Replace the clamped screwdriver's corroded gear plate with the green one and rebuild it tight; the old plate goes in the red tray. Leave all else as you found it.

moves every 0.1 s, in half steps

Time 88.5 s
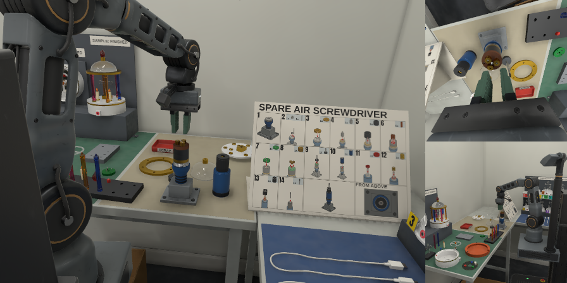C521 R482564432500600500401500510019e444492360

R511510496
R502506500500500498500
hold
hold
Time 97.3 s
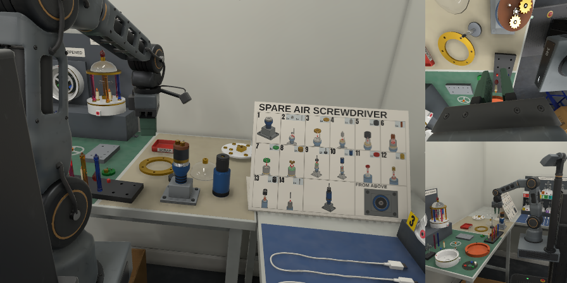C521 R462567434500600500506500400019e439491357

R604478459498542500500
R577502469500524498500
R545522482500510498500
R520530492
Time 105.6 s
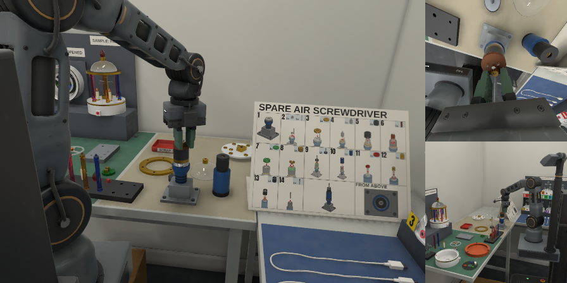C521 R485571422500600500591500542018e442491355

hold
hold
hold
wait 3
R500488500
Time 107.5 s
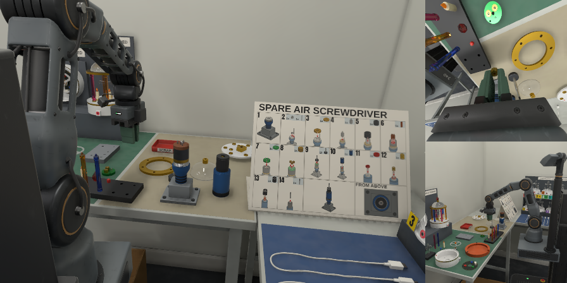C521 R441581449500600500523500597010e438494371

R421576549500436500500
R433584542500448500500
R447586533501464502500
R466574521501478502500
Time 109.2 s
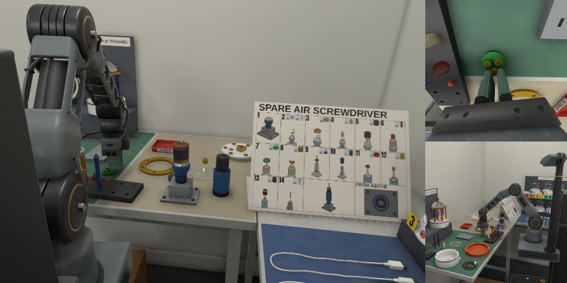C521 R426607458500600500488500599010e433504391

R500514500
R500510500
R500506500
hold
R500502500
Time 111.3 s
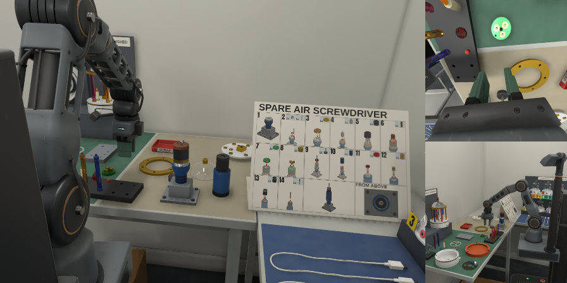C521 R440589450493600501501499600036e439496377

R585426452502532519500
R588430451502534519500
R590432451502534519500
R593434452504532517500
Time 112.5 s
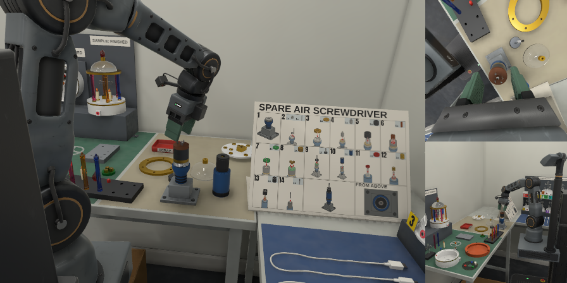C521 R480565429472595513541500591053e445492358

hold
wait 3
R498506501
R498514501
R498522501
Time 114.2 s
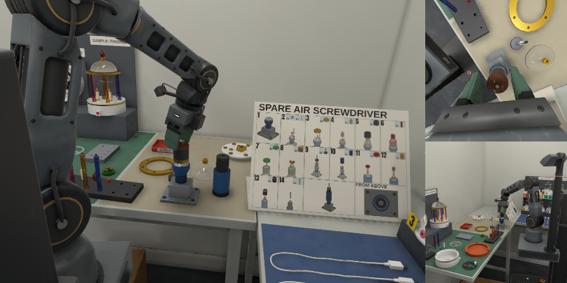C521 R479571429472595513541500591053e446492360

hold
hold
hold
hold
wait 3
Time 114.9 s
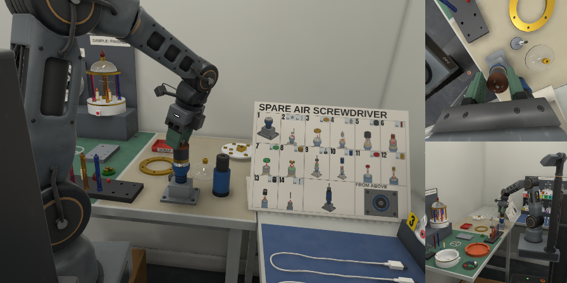C521 R479571429472595513541500591041e446492360

R500484500
R500468502
R497458514500502500500
R492460533500504502500
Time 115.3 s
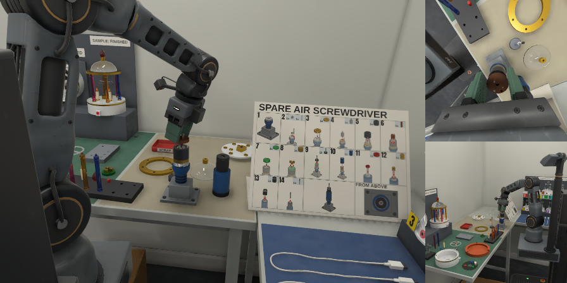C521 R479566430472595513541500591041e445492359

R484472568500510502500
R477488599500520500500
R472504621500532500500
R470514627502542500500
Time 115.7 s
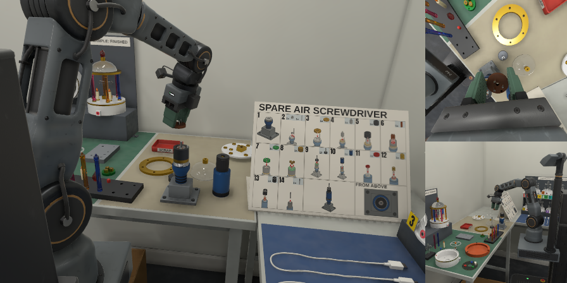C521 R475563449474595516553501585041e448494369

R472522627502550500500
R472528627502554499500
R473536625502556499500
R474540621502554500500
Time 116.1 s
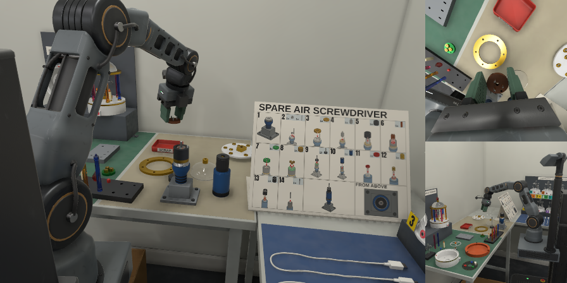C521 R469568475482595524580500560041e450501385

R474548619502554500500
R474556619502554500500
R475564613502554500500
R479572606502550499500
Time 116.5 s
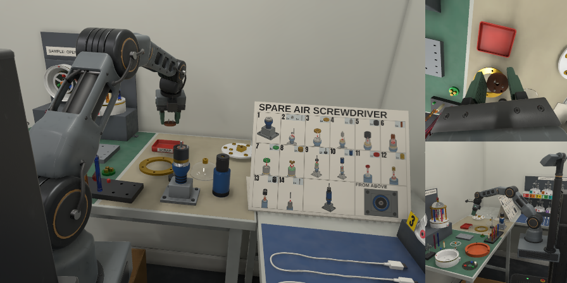C521 R463579499492595529597501525041e449515403

R481584588502540499500
R486592571502528500500
R491582545500516500500
R497560522
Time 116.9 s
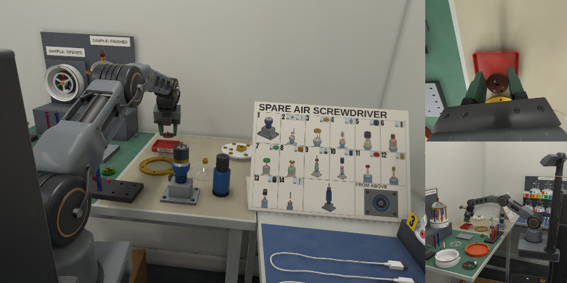C521 R460597514498595530600500504041e448533416

R501532506
R502514500
hold
hold
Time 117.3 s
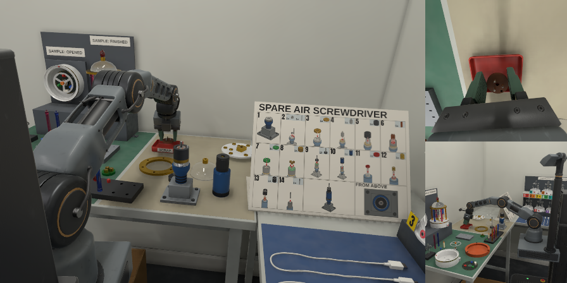C521 R460601515499595531600500504041e448536417

hold
R500500500
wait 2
R498504508
R497508514500502500500
R497510512
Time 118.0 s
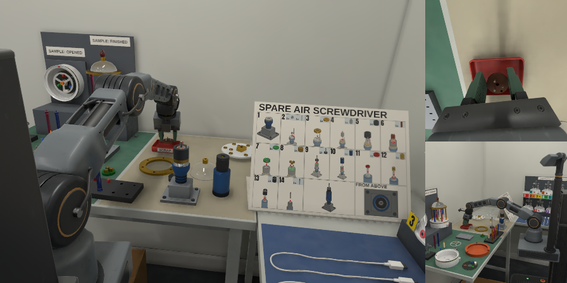C521 R460602516499595530600500503041e448538418

R499510506
R500518502
R500528502
R500528500
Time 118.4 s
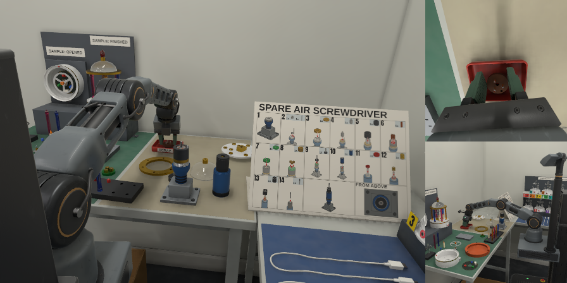C521 R459607517499595530600500503041e448541420

R500520500
R500512500
R500508500
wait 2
R500504500500500500510
R500504500500500500507
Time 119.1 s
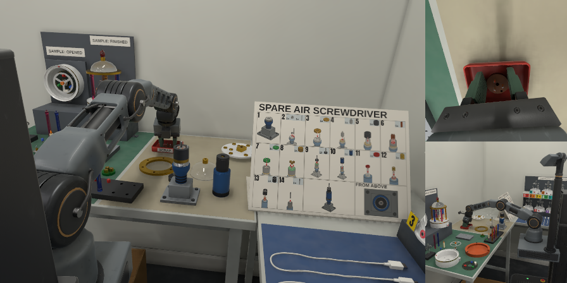C521 R459609517499595531600500503041e448542420

hold
hold
hold
hold
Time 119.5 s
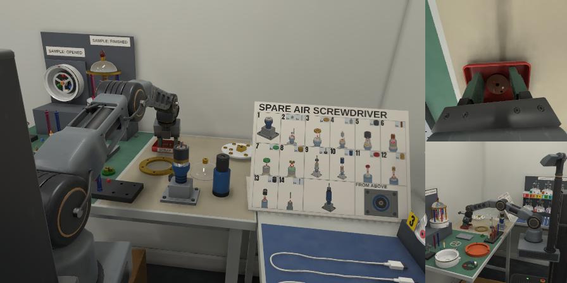C521 R459609517499595531600500503048e448542420

R500492500
R500478500
R499464496
R494456488
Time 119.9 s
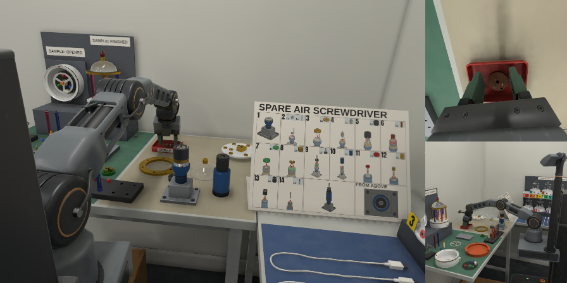C521 R459605517499595531600500503048e448540419

R480458471498496500506
R463466446496490499500
R445476421490482500500
R433484400484474498500
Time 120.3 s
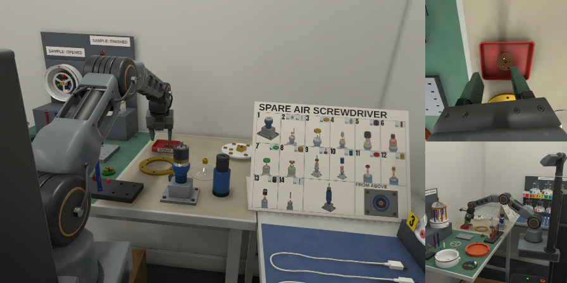C521 R452598506497596528600500510054e444525412

R427492390480466497500
R424496386479462495500
R426502386479462495500
R426508386477462493500
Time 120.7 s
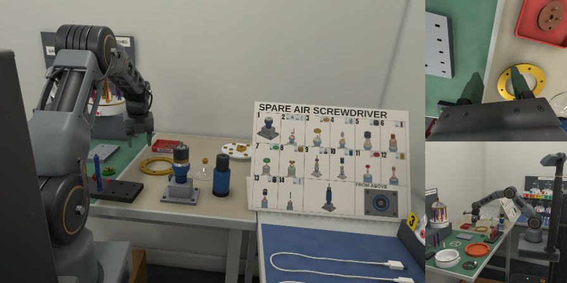C521 R437597483496599513594500534054e438511400

R428514389479466491500
R429522391483470492500
R443528411489480495500
R461532439492488498500
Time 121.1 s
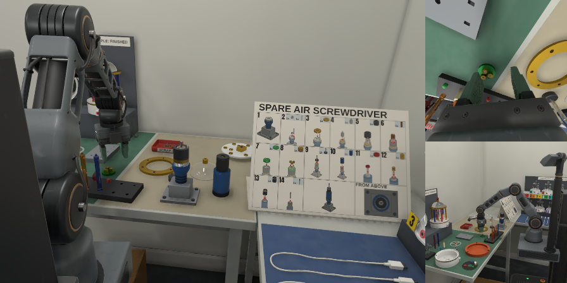C521 R423601461500600502585499553054e432504391

R478528470496496499500
R493516488
R499506498
R500502500
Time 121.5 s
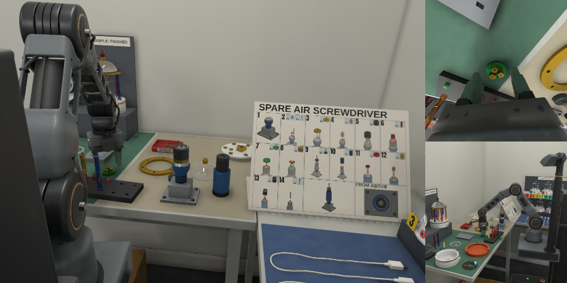C521 R421605457500600500584500555054e430504390

hold
hold
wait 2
R500506500
R500514500
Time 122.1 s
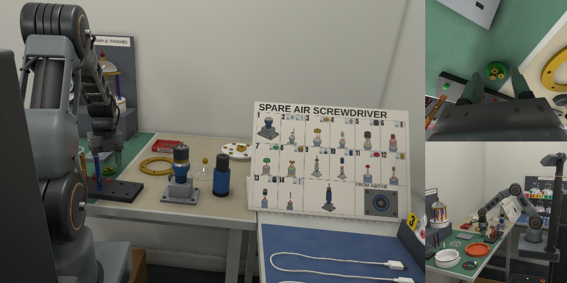C521 R420606457500600500584500555054e430504391

R500520500
R500520500
R500516500
R500512500
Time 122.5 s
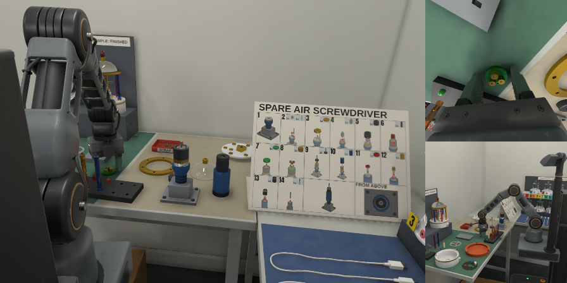C521 R420610457500600500584500555054e430505393

R500510500
R500508500
hold
hold
R500500500500500500472
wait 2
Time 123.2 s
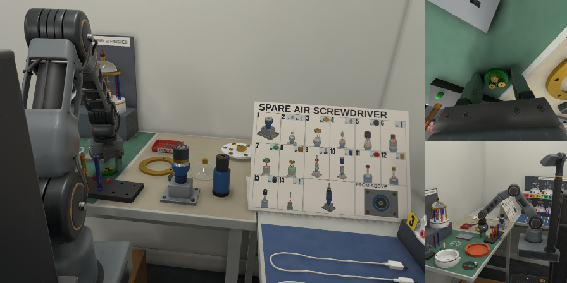C521 R420611457500600500584500555054e430506393

hold
hold
hold
hold
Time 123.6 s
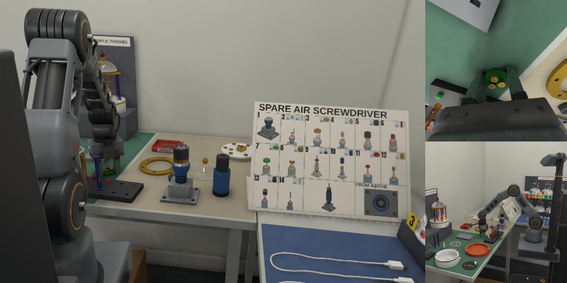C521 R420611457500600500584500555041e430506393

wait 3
R500486500
R502468499500498500500
R512442494500496500500
R525424489500492500500
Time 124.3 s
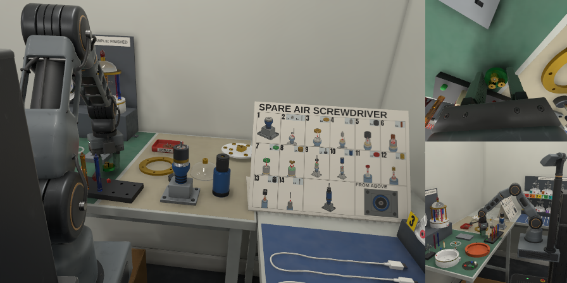C521 R421605457500600500583500556041e431503390

R544412479500482500500
R560412471500472500500
R574416464498464500500
R583424460498458500500
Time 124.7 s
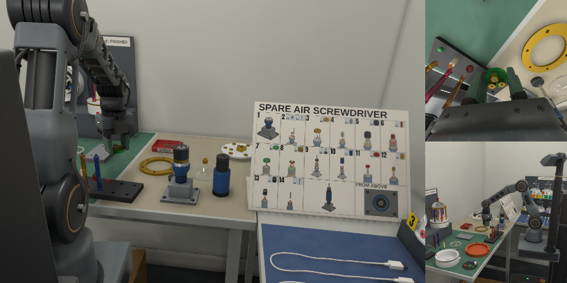C521 R433587451500600500571500570041e436496377

R588432459500456500500
R592436456500456500500
R595444454499456498500
R599448455499456498500
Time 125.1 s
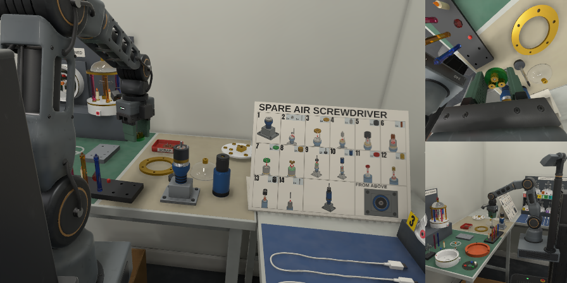C521 R452573442499600500546500589041e439492364

R601454454499458498500
R604458452500460500500
R602470452500468500500
R592482456498480500500
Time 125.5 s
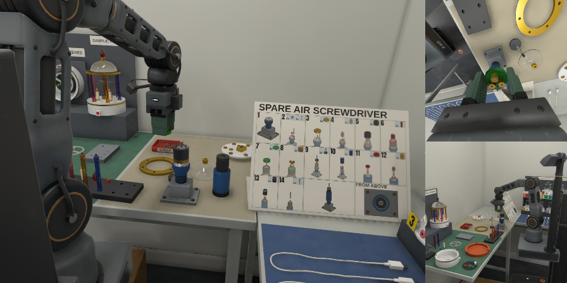C521 R472565432499600501520500598041e441491357

R569500469499488498500
R543514481
R520516492
R506510499
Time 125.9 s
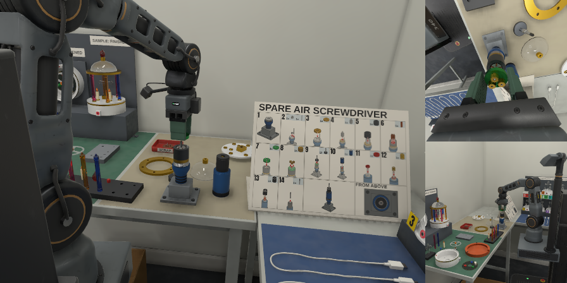C521 R483566428500600500515500599041e442491357

hold
hold
hold
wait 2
R500504500500502500500
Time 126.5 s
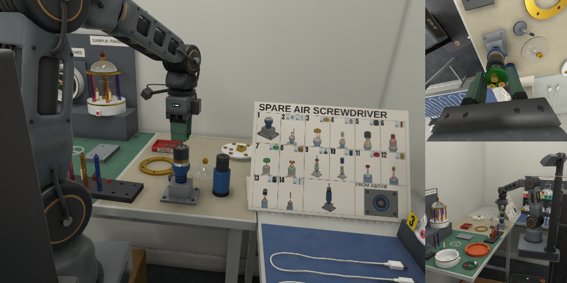C521 R483567428500600500515500599041e443491358

R500508498500504500500
R500510498
R500512500
R500516500
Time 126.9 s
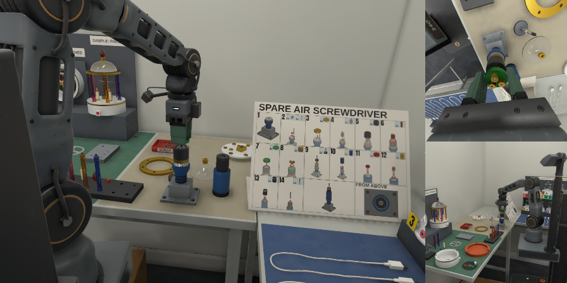C521 R483569428500600500517500599041e443491358

R500520500
R500516500
R500512500
R500508500
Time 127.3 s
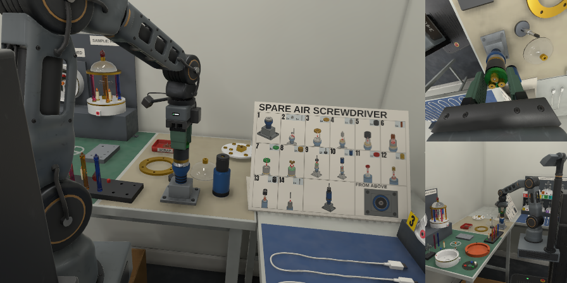C521 R483572428500600500517500599041e443491359

R500506500
hold
hold
R500502500500500500513
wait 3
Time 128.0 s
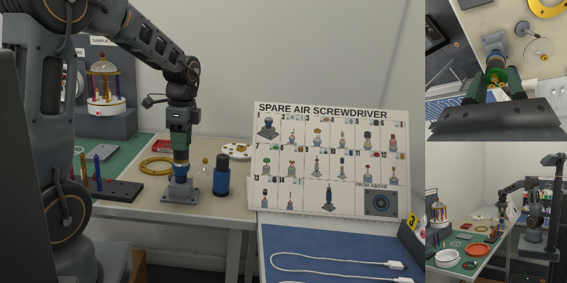C521 R483573428500600500517500599042e444492359

hold
hold
R500498500
R500486500
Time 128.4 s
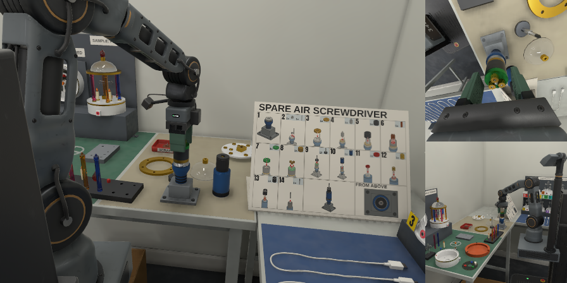C521 R483573428500600500517500599054e444492359

R500470502500498500500
R496462507500492500500
R494460517500480500469
R492468527500454500500
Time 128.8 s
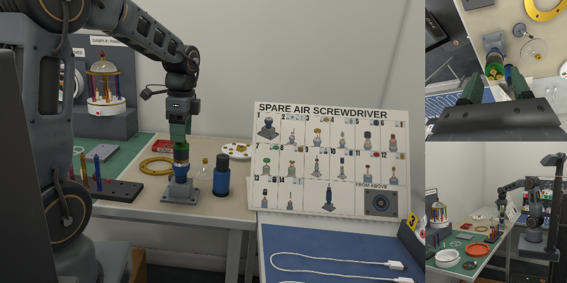C521 R482566429500600500510500600054e443491358

R490478533500428500500
R490488535500412500500
R491494531500408500500
R491498529500404500500
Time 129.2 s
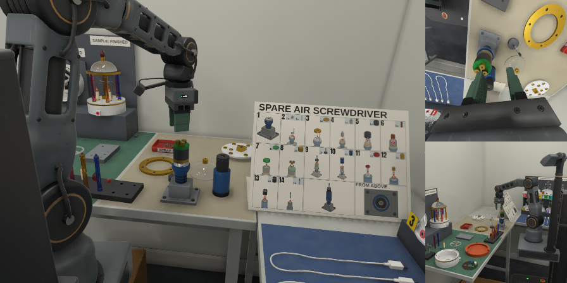C521 R480563436500600500454500589035e444492362

R492500527500402500500
R492502527500402500500
R492504527500404500500
R492508527500402500500
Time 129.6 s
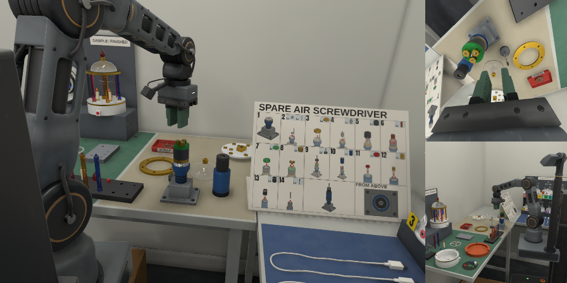C521 R478563442500600500407500537023e445493366

R492512525500402500500
R495514523500402500500
R493516523500402500500
R493520521500402500500
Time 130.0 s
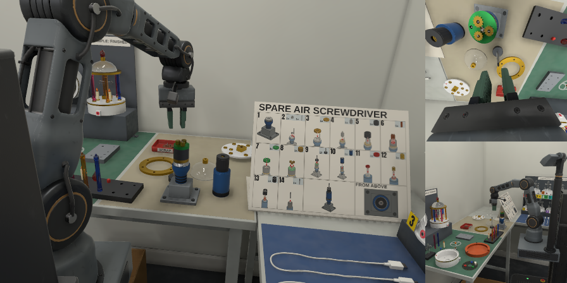C521 R477566447500600500405500468023e446494371

R494524517500402500500
R497526514500402500500
R497528512500402500500
R498530510500406500500
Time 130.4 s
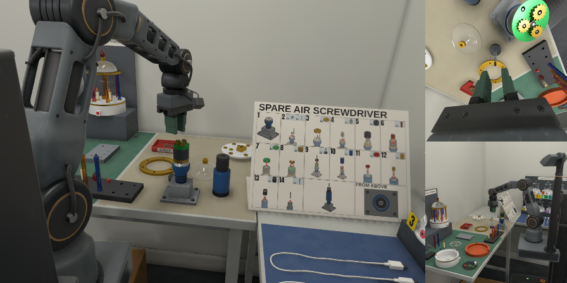C521 R476571450500600500449500414023e447496374

R496536507500412500500
R497540505500432500500
R499538504500456500500
R500526502500478500500
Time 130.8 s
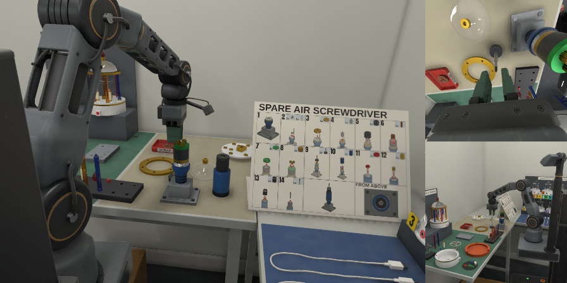C521 R475579451500600500496500400023e448497378

R500512500
hold
hold
hold
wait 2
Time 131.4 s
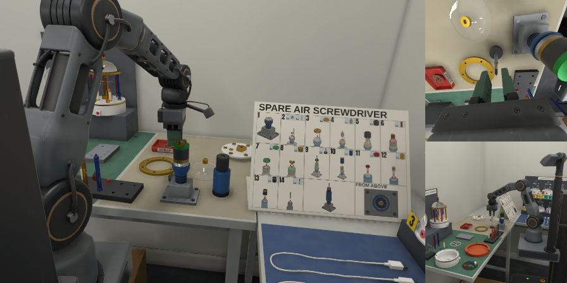C521 R475581451500600500500500400023e448498378

R500508500
R502518500
R502526500
R500528500
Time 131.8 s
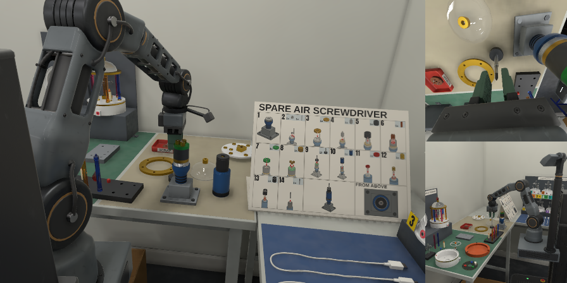C521 R476585451500600500499500400023e449498379

R499536498
R500544500
R500544500
R500536500
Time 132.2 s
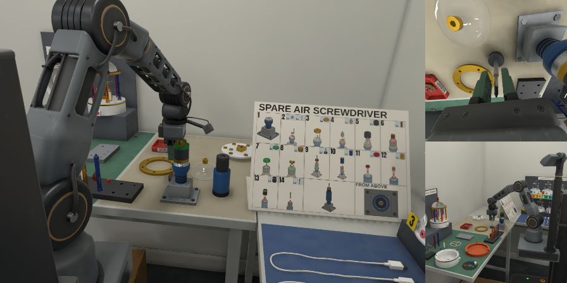C521 R475593451500600500499500400023e450500382

R500524500
R500518500
R500512500
R500508500
